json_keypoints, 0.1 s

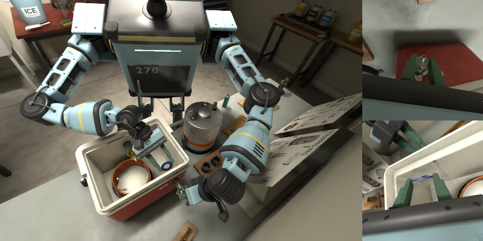R 484 20 951, 49 55 -68, 45 -83 -34, 42. L 578 91 897, -20 -43 -88, 39 -86 33, 25. Base. Camera 780 22 1542, -64 9 -76, 7 100 6
{"right": {"points": [425.4, -45.5, 1032.4, 470.6, 45.9, 961.9, 498.3, -5.2, 940.5]}, "left": {"points": [601.8, 142.2, 1002.7, 587.0, 71.2, 904.5, 569.4, 109.9, 889.6]}, "base": [0.0, 0.0, 0.000]}

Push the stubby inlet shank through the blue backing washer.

{"right": {"points": [425.3, -45.5, 1032.5, 472.7, 41.8, 960.3, 495.9, -1.1, 942.4]}, "left": {"points": [602.0, 142.3, 1011.1, 582.1, 82.0, 908.8, 574.3, 99.1, 902.2]}, "base": [-0.2, 0.0, 0.000]}
